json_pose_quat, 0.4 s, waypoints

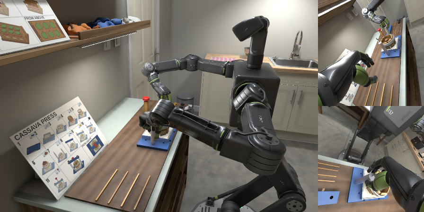R 461 -109 170, 0 1 -100, -93 36 1, 23, tips 16 27 124, 24 65 125, 6 66 125, -10 41 66, -22 39 59. L 391 333 238, 15 -21 -97, -56 79 -26, 35, tips 15 -22 124, 24 -72 125, 6 -72 125, -10 -40 66, -21 -39 60. Base. Camera 161 1078 699, 25 -88 -40, -96 -27 0
{"right": {"position": [0.461, -0.109, 0.170], "rotation": [0.001, -0.565, 0.825, 0.005], "gripper": 0.023, "thumb": [0.016, 0.027, 0.124], "index": [0.024, 0.065, 0.125], "middle": [0.006, 0.066, 0.125], "ring": [-0.010, 0.041, 0.066], "little": [-0.022, 0.039, 0.059]}, "left": {"position": [0.391, 0.333, 0.238], "rotation": [0.037, -0.300, 0.945, -0.125], "gripper": 0.035, "thumb": [0.015, -0.022, 0.124], "index": [0.024, -0.072, 0.125], "middle": [0.006, -0.072, 0.125], "ring": [-0.010, -0.040, 0.066], "little": [-0.021, -0.039, 0.060]}, "base": [0.000, 0.000, 0.000]}

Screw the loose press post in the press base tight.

{"right": {"rotation": [0.000, -0.678, 0.735, 0.001], "gripper": 0.018, "thumb": [0.015, 0.026, 0.124], "index": [0.024, 0.058, 0.125], "middle": [0.006, 0.060, 0.125], "ring": [-0.010, 0.041, 0.065], "little": [-0.021, 0.039, 0.059]}, "left": {"gripper": 0.036, "thumb": [0.015, -0.021, 0.125], "index": [0.024, -0.073, 0.126], "little": [-0.021, -0.039, 0.059]}}
